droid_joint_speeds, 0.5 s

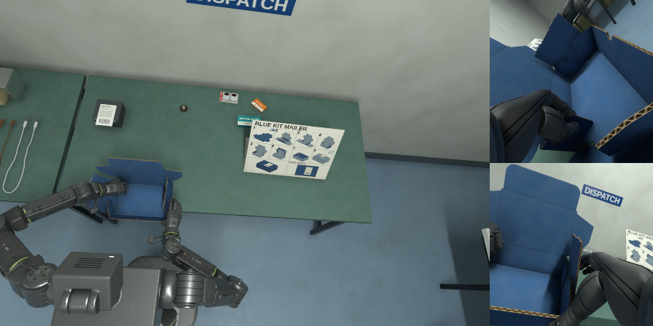R joints -6 36 -52 135 -39 -64 94, 370 -69 876, 47 38 -80, 88 -30 37, 81, tips 12 -12 101, 17 94 101, 3 97 100, -10 94 100, -23 91 83. L joints 53 58 -82 112 65 -33 -20, 458 142 848, 23 0 -97, -31 95 -8, 0, tips 13 -37 103, 18 -48 107, 4 -47 106, -10 -47 101, -17 -29 85. Torso joints 748. Base. Camera 96 -260 2227, 36 -10 -93, 3 -99 12

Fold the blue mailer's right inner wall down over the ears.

[0.01, -0.08, 0.00, -0.03, -0.07, -0.05, 0.00, 0.10, 0.000, 0.023, 0.005, -0.002, -0.016, 0.006, 0.000, -0.014, 0.007, 0.000, -0.009, 0.005, 0.000, -0.006, 0.005, 0.00, 0.00, 0.00, 0.00, 0.00, 0.00, 0.00, 1.00, 0.000, 0.000, 0.000, 0.000, 0.000, 0.000, 0.000, 0.000, 0.000, 0.000, 0.000, 0.000, 0.000, 0.000, 0.000, 0.000, 0.000, 0.000, 0.000]
